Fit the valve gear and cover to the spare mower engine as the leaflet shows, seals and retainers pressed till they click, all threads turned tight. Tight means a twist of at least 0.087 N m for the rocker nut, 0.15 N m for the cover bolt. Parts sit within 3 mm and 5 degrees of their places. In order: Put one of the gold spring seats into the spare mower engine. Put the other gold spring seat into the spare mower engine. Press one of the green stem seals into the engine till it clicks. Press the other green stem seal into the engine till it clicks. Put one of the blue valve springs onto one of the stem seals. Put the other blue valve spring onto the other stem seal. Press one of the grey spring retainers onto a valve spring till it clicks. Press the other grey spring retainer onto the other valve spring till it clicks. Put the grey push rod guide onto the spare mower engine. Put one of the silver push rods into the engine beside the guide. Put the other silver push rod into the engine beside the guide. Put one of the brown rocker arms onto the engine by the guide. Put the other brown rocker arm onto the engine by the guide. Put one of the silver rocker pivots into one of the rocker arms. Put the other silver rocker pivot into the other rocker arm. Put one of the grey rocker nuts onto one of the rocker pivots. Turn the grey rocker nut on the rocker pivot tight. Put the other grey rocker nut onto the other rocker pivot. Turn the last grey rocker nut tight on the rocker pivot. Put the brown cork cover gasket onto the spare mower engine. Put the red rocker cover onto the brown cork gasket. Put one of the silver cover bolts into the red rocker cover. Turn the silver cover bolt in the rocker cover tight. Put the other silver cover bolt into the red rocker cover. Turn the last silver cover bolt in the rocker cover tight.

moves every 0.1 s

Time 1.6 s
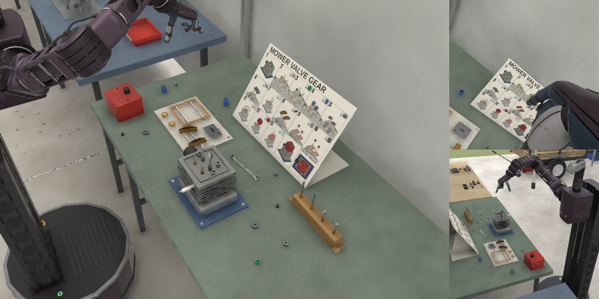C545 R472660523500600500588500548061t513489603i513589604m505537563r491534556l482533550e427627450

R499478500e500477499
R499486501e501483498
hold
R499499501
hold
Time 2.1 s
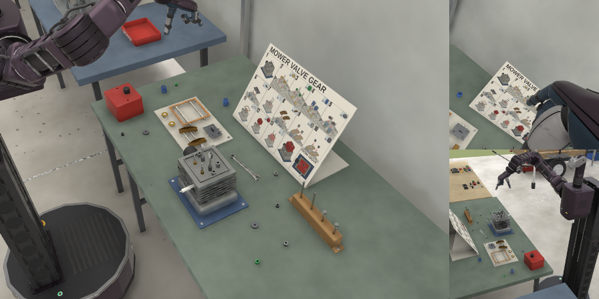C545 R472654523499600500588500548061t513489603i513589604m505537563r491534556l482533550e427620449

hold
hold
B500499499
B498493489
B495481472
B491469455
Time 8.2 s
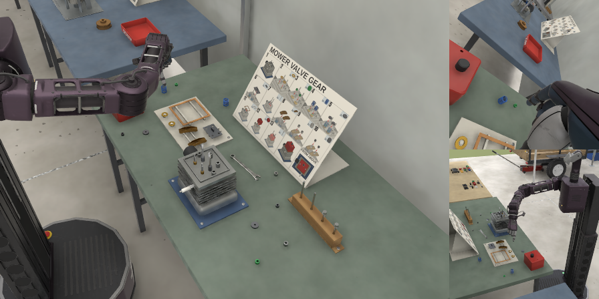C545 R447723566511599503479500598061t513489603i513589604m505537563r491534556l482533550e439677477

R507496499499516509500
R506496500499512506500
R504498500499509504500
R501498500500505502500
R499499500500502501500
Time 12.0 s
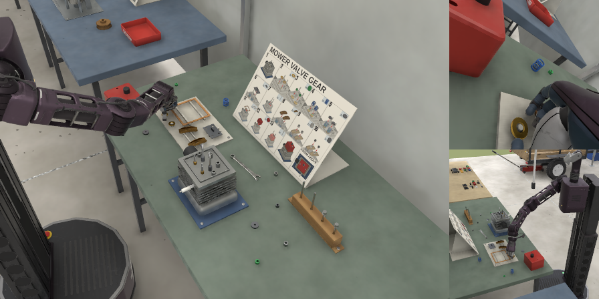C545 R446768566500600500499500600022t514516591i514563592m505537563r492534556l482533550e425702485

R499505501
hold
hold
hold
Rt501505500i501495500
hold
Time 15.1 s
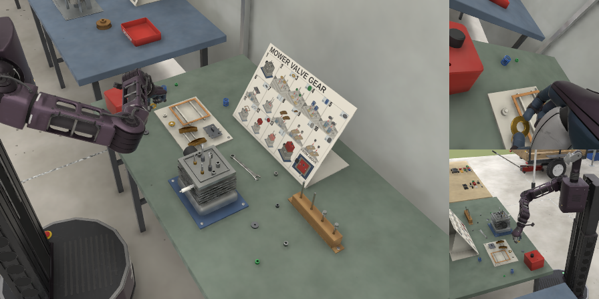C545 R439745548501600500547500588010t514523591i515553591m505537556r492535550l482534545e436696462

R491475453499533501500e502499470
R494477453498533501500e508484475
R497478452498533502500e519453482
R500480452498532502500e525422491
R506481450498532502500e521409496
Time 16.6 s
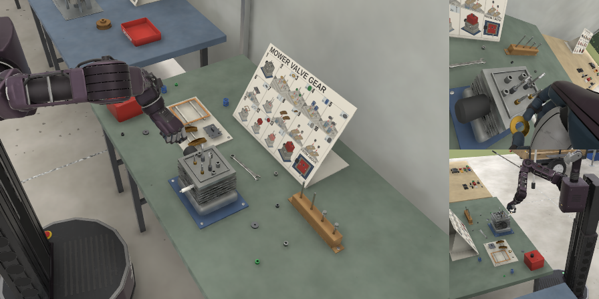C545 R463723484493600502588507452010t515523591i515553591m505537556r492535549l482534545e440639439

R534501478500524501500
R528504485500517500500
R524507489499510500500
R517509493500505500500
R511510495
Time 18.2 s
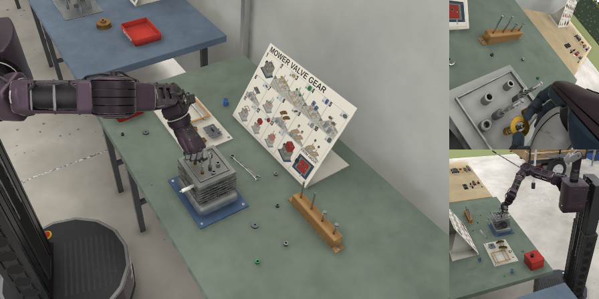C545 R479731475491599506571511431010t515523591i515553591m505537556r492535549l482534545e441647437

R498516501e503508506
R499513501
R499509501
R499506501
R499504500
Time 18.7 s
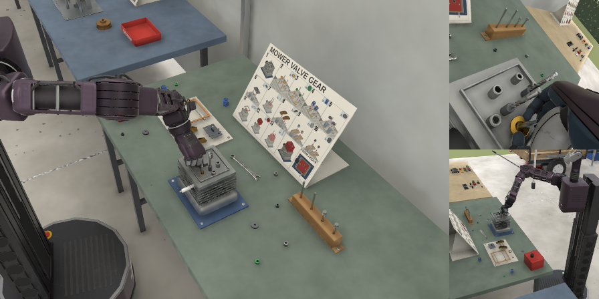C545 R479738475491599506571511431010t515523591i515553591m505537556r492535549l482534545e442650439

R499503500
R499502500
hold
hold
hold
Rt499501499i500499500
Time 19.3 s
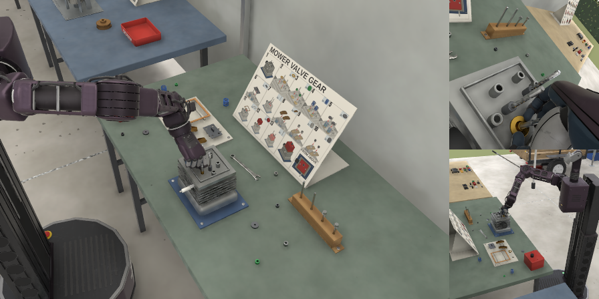C545 R479739475491599506571511431010t515523591i515553591m505537556r492535549l482534545e443651440

Rt499500500i500499500
Rt500498500i500502500
Rt500495500i500504500
Rt499493499i499508499m500500502r500500501l500500501
Rt499496500i499507500m500500504r500499504l500500502
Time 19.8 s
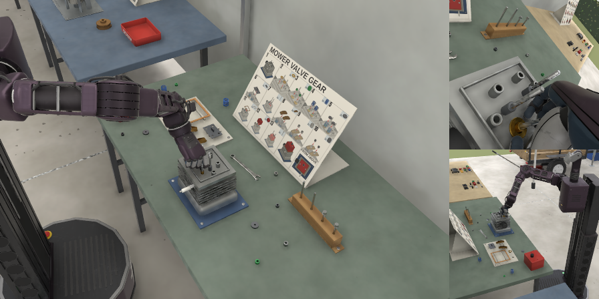C545 R479739475491599506571511431018t515517591i514558591m505537557r492535550l482534545e443651439

Rt499499500m500500505
Rm500500504r500499504l500500502
R499498500i499503500m500500503
R499496500l500500501
R498493500r500500501l500499502
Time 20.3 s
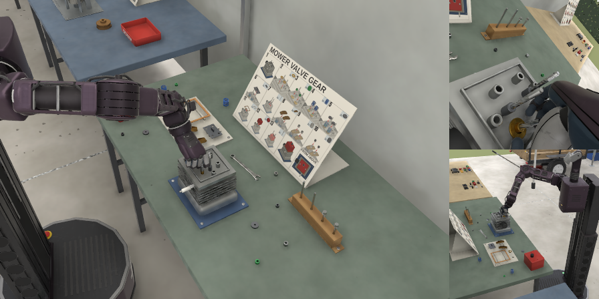C545 R479738475491599506571511431020t514517591i514562591m505537562r492534555l482534548e442651439

R498491500
R498487501
R498484501
R498485501i500500501
R499491500
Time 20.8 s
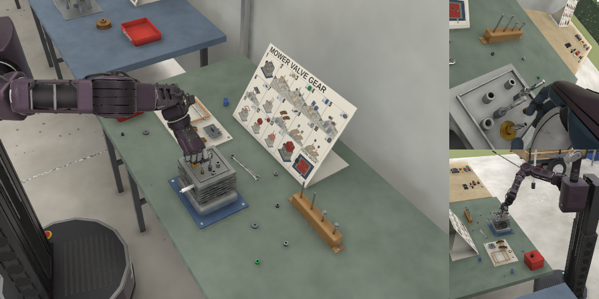C545 R478732475491599506571511431021t514517591i514563592m505537562r492534555l482533549e442647438

hold
Ri500499500
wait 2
Re500493506
Re500489511
R499498501t500499499i499501499e499485512
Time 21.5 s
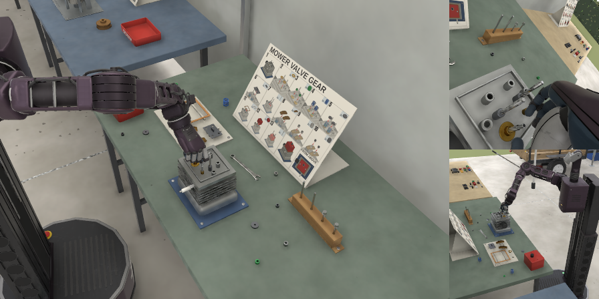C545 R479732475491599507571511431020t514517591i514561592m505537562r492534555l482533549e441645440

R497490501500499500500e497481509
R495481502500496500500t500499500e494477501
R491474504500489500500i500501500
R486472508499482499500
R477474515499475499500
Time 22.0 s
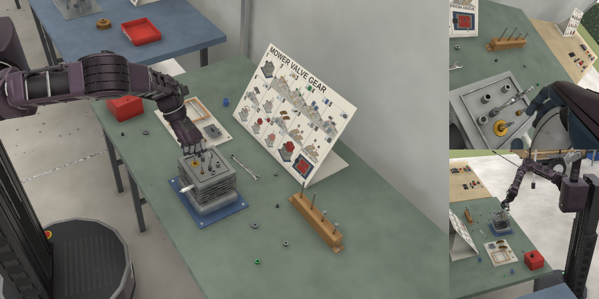C545 R477725476491599506578511438021t514516591i514563591m505537562r492534555l482533549e439635439

R469478522500472499500
R465485528500470499500e493484498
R465493531500469499500e496489506
R467501535499468499500e500494513
R470507537500469499500
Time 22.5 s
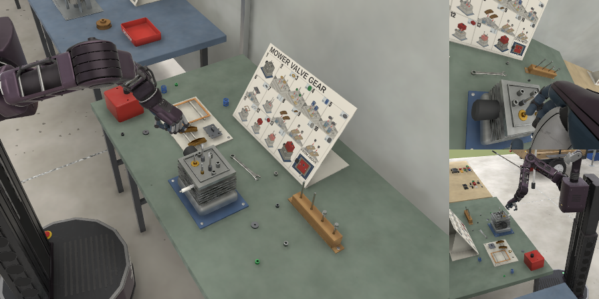C545 R460717489492600500599508488022t514516591i514563591m505537562r492534555l482533549e436628440

R473512539500469499500
R476516540501469499500
R480518541501469499500e509514523
R484520541501469499500e508516525
R489521542501469499500e507517526
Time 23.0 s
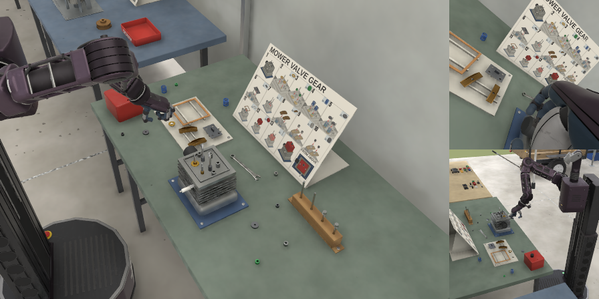C545 R450725508495600496592506539022t514516591i514563591m505537562r492534555l482533549e440633451

R492523542502469499500e507521523
R496524542502469499500e506522523
R499525542502468499500e505524524
R503525541502469499500e503522526
R507526541502469499500e501522529
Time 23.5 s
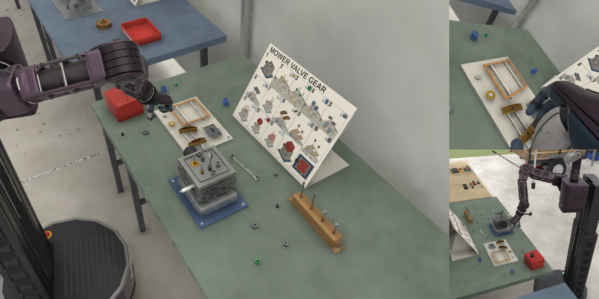C545 R448737528498600497559504581022t514516591i514563591m505537562r492534555l482533549e442643464

R510526539502469499500e498522534
R511525538502470499500e495522537
R509519528502477499500e495518528
R507512519502485499500e496514519
R506506513502490500500
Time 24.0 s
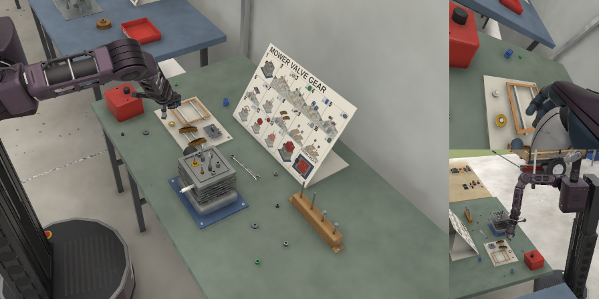C545 R452747544500600499520501598022t514516591i514563591m505537562r492534555l482533549e440652479

R505506510501492500500
R505507509500492500500e500515504
R505509511500491499500e500519502
R508513515500490499500
R510517517500490499500
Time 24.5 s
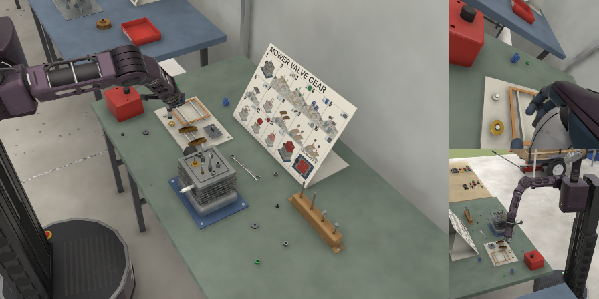C545 R454750548500600500507500600022t514516591i514563591m505537562r492534555l482533549e439660483

R508515515501494500500e497534505
R505512510e497525502
R503507505e498515500
hold
hold
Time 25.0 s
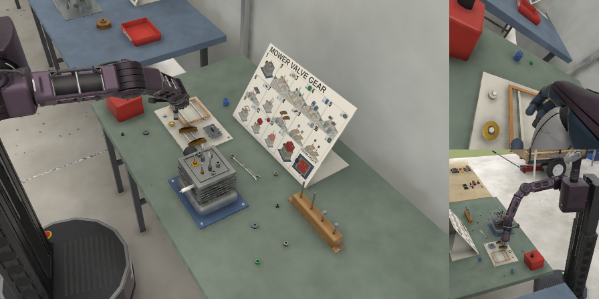C545 R458756554500600500500500600022t514516591i514563591m505537562r492534555l482533549e438670485

hold
R493507499
R487514499500499500500
R486520499e498517498
R491521500e497521498
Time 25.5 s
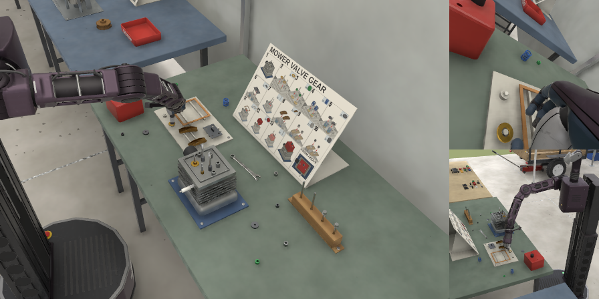C545 R454762553499600500499500600022t514516591i514563591m505537562r492534555l482533549e437673484

R495519499500500499500e497520498
R497515500e496515498
R499510500e497512499
R499507500e498510500
R499505500e498507499
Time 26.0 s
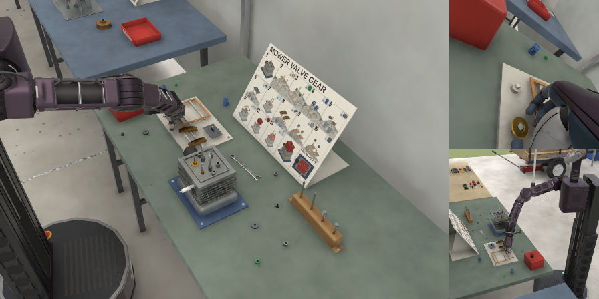C545 R453768553500600500499500600022t514516591i514563591m505537562r492534555l482533549e436681484

R499503500e499505499
R499502500e500505500
hold
hold
Rt500505500i500495500
hold
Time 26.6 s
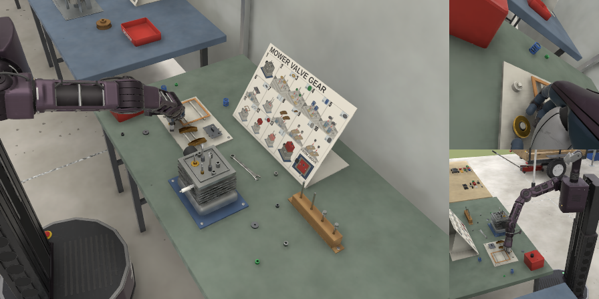C545 R453769553500600500499500600021t514517591i514562591m505537562r492534555l482533549e435683483

hold
Ri500495500
Rt500501500
Rt500502500i500495500
Rt501503500i501495500
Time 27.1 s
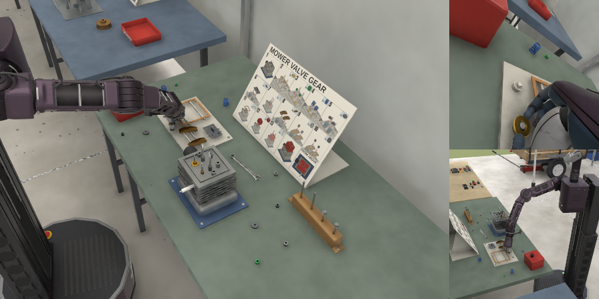C545 R454769553500600500499500600013t514521591i514556592m505537562r492534555l482533549e435683483

Rt500500499i500499499
Rt500502498i500497498m500500498r500500498l501500499
Rm500500497l501500498
Rt500504499r500500497
R499498501i500497499m500500497l500500498
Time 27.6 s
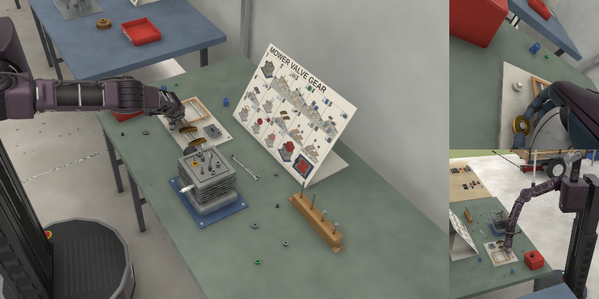C545 R454769553500600500499500600011t514522590i515554591m505537560r492534553l482533548e435683483

R499496501r500500498l500500498
R499493501m500500497r500500498
R499492500e503494497
R499489500e504492496
R499487500e504489495
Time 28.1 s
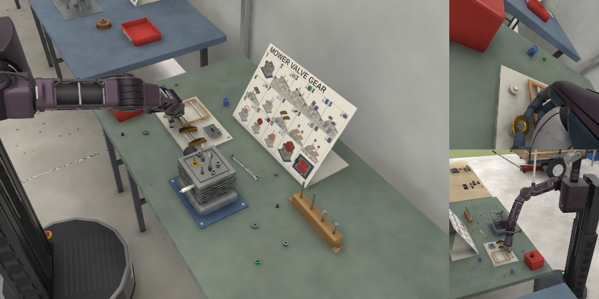C545 R453767553500600500499500600010t514523590i515554591m505537556r492534551l482533546e436680483

R499490500r499501499l500501499
hold
hold
hold
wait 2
Re499495503
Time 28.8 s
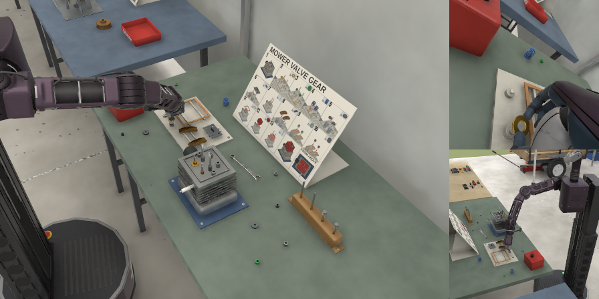C545 R453764553500600500499500600010t514523591i515554591m505537556r491535550l482534545e437678482

R498494499500501500500
R496483496499503500500
R495479493499506500500
R494482491500507500500
R493487493501507500500
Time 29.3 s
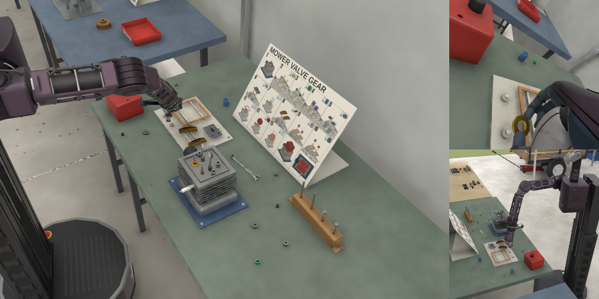C545 R452757550500600500506500600010t514523591i515554591m505537556r491535550l482534545e439667483

R494488493500508500500
R496489492499508500500
R496489491499508500500
R493485483499514500500e505481484
R488477470498523499500e510479466
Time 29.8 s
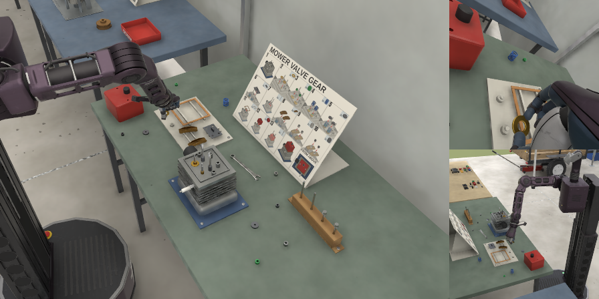C545 R450751546500600502522498598010t514523591i515554591m505537556r491535550l482534545e439656483

R485471454497532500500e513478448
R484469443495535501500e513487437
R488471447497534501500e509501438
R493475449498533501500e505509439
R498477449498533501500e500513444
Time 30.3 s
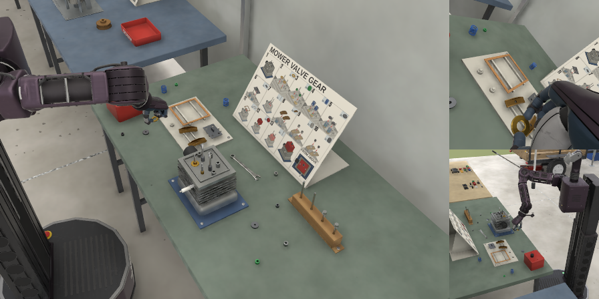C545 R445737521499600497571503570010t514523591i515554591m505537556r491535550l482534545e444653455

R503478448498533500500
R508479448498533501500
R513480450499533501500e492487466
R518483451499534501500e491483470
R524484452499534501500e490483471
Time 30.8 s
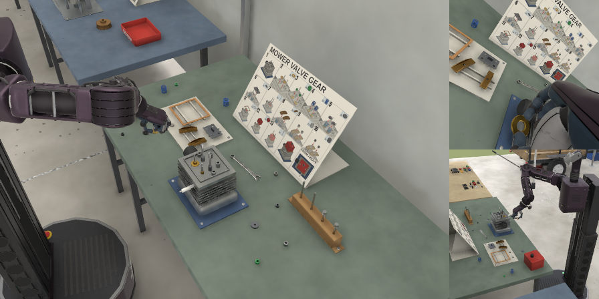C545 R450728495495600496597506522010t514523591i515554591m505537556r491535550l482534545e441650434

R530486453499534501500e489489472
R534489456499534501500e490494475
R538492459499533501500e492498482
R543493462499534500500e495496490
R543497467500531500500e498492499
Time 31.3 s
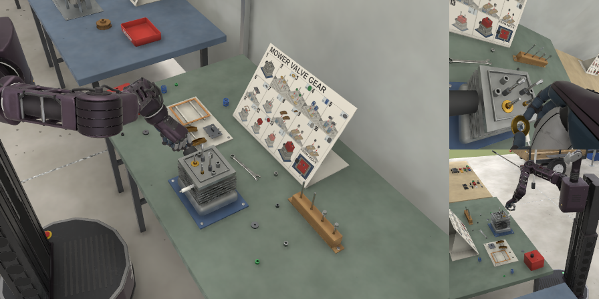C545 R468723474491600499594508467010t514523591i515554591m505537556r491535550l482534545e437647423

R540500473500528500500e501494505
R534502480500521500500e503500507
R529505484499515500500e504507506
R521508490499507500500e503507504
R514510494e503507504
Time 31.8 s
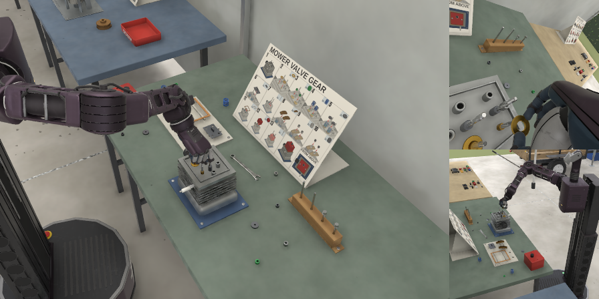C545 R483726466490599501582509443010t514523591i515554591m505537556r491535550l482534545e438647426

R506508498
R502504499
hold
hold
hold
R498500501503501500500
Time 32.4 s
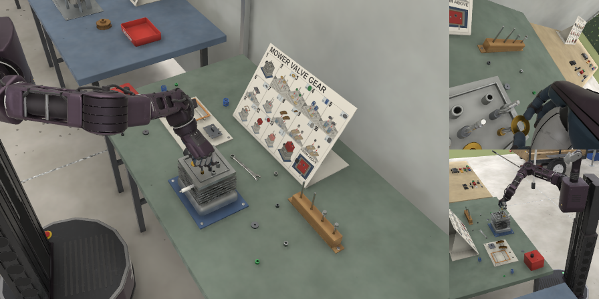C545 R484728465490599501582509443010t514523591i515554591m505537556r491535550l482534545e439649427

R498502501506502501500
R498508501
R499513501
R499517502
R499517502
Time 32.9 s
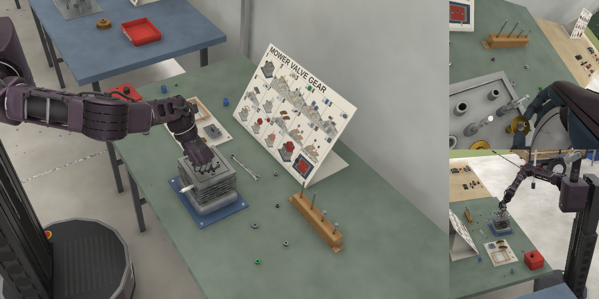C545 R484733466489599506581513442010t514523591i515554591m505537556r491535550l482534545e439652426

R499515501
R499511500
R499508500
R498506501
R499504501
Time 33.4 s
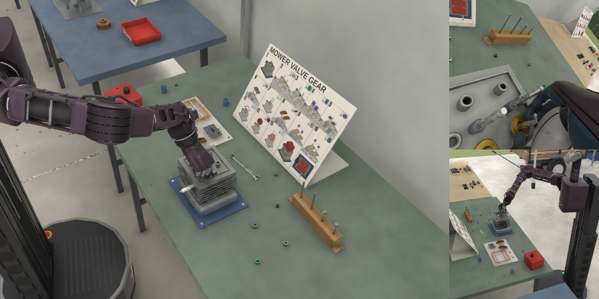C545 R484738465489599506581512442010t514523591i515554591m505537556r491535550l482534545e439655427

R499504501
hold
hold
Rt500501499i500499500
Rt500500499i500501500
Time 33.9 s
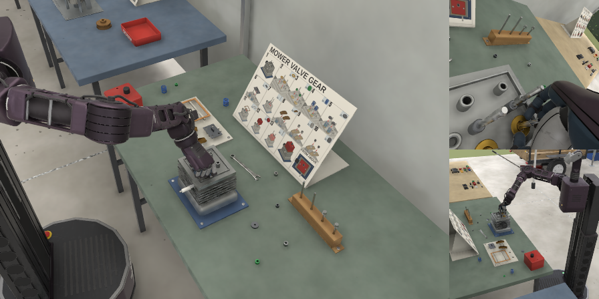C545 R484738465490599506581512442010t514523591i515554590m505537556r491535550l482534545e440656427

Rt500498500i500502500
Rt499495501i499505500
Rt499495501i499505501
Rt499496500i499505501
Ri499505501
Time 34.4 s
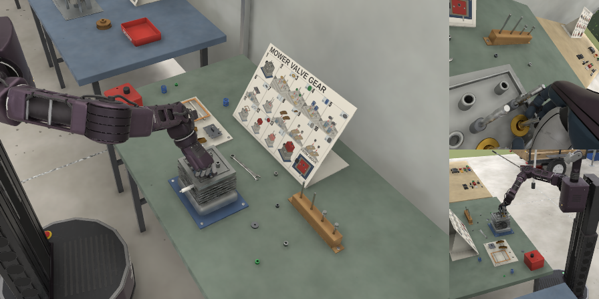C545 R484738466490599506581512442017t513518591i515556589m505537556r491535550l482534545e440656427

Ri499505502
R499501500i499505502
R499499500i499505502
R500496499i499505502
R500492500e499493499
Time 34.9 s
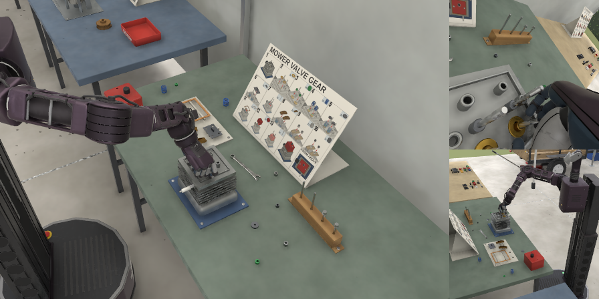C545 R484737465489599506581512442020t513517591i514562591m505537556r491535550l482534545e439655427

R499488500e498489498
R498484501i500499500m500500502r500500502l500500501
R499485501m500500504r500499503l500498502
R499491501m500500505r500498503l500499503
Rt501500500m500500504r500499503l501499503
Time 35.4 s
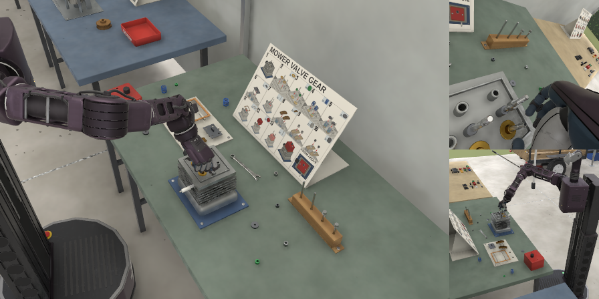C545 R484732465489599506581512442020t513517591i514562592m505537560r491534552l482533547e439651426

hold
hold
R499490501m500500501r500500501l500500501
R499478501l500500501
R499463500
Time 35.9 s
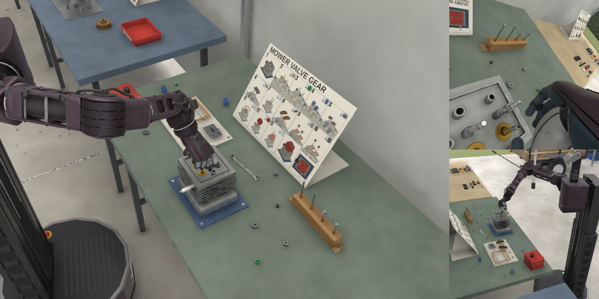C545 R484729465489599506581512442020t514517591i514562592m505537562r491533555l482533549e438650425

R498455500
R498454500e492477493
R499461501e493480495
R499476501e496488498
hold
